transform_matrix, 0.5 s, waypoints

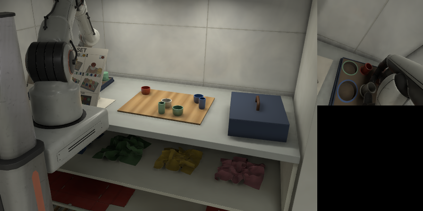R 696 435 35, 1 3 -100, 34 94 3, 14, tips 24 41 155, 25 89 157, 9 64 91, -15 60 82, -31 58 74. Base. Camera -620 -633 580, 84 36 -40, 39 -92 0
matrix: -0.941 0.339 0.013 0.696 0.340 0.940 0.028 0.435 -0.003 0.031 -1.000 0.035; gripper: 0.014; thumb: 0.024 0.041 0.155; index: 0.025 0.089 0.157; middle: 0.009 0.064 0.091; ring: -0.015 0.060 0.082; little: -0.031 0.058 0.074
base: 0.000 0.000 0.000

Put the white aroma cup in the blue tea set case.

matrix: -0.940 0.340 0.014 0.695 0.341 0.940 0.029 0.434 -0.003 0.032 -0.999 0.033; gripper: 0.022; thumb: 0.024 0.037 0.155; index: 0.024 0.096 0.157; middle: 0.009 0.063 0.098; ring: -0.015 0.060 0.086; little: -0.031 0.057 0.076
